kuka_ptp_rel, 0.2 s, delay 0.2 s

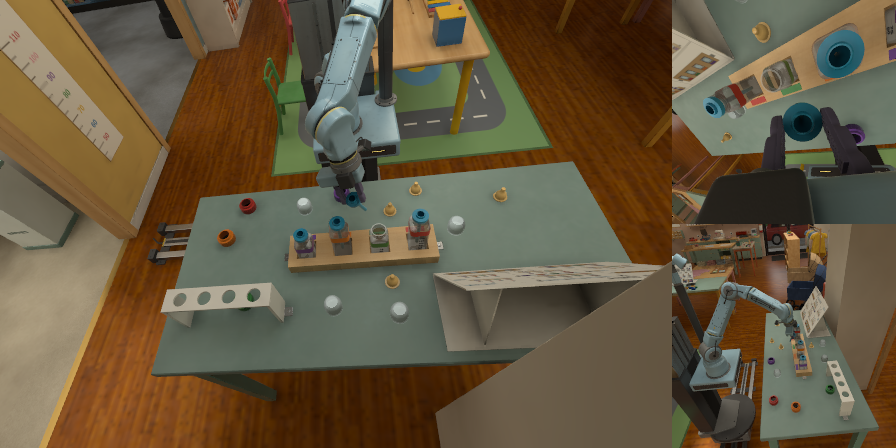R joints -38 31 -53 98 30 68 -38, 600 59 196, 25 23 -94, -20 -94 -28, 37. Torso joints 497. Base. Camera 1086 75 806, -56 -10 -82, 2 99 -13

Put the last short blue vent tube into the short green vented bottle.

PTP_REL {A1 -3.26, A2 0.00, A3 0.26, A4 0.06, A5 1.98, A6 -7.78, A7 -5.91}
GRIP(32.3)
